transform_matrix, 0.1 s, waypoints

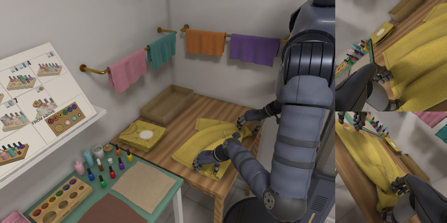R 228 -200 30, 22 -1 -97, 94 28 21, 56, tips 15 11 124, 21 82 125, 4 82 125, -13 82 121, -28 84 110. L 335 133 31, 0 0 -100, -99 13 0, 54, tips 15 -12 124, 21 -82 126, 4 -81 126, -12 -82 122, -28 -84 109. Base. Camera 123 816 858, 40 -71 -58, -89 -44 -8
right matrix: -0.269 0.937 0.222 0.228 0.961 0.278 -0.009 -0.200 -0.070 0.211 -0.975 0.030; gripper: 0.056; thumb: 0.015 0.011 0.124; index: 0.021 0.082 0.125; middle: 0.004 0.082 0.125; ring: -0.013 0.082 0.121; little: -0.028 0.084 0.110
left matrix: -0.129 -0.992 0.002 0.335 -0.992 0.129 0.004 0.133 -0.004 -0.002 -1.000 0.031; gripper: 0.054; thumb: 0.015 -0.012 0.124; index: 0.021 -0.082 0.126; middle: 0.004 -0.081 0.126; ring: -0.012 -0.082 0.122; little: -0.028 -0.084 0.109
base: 0.000 0.000 0.000

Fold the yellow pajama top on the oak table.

right matrix: -0.269 0.937 0.222 0.228 0.961 0.277 -0.008 -0.204 -0.069 0.211 -0.975 0.032; gripper: 0.055; thumb: 0.015 0.012 0.124; index: 0.021 0.083 0.125; ring: -0.013 0.083 0.122; little: -0.028 0.085 0.110
left matrix: -0.129 -0.992 0.003 0.340 -0.992 0.129 0.004 0.133 -0.004 -0.002 -1.000 0.033; gripper: 0.055; thumb: 0.015 -0.013 0.124; middle: 0.004 -0.082 0.126
base: 0.000 0.000 0.001
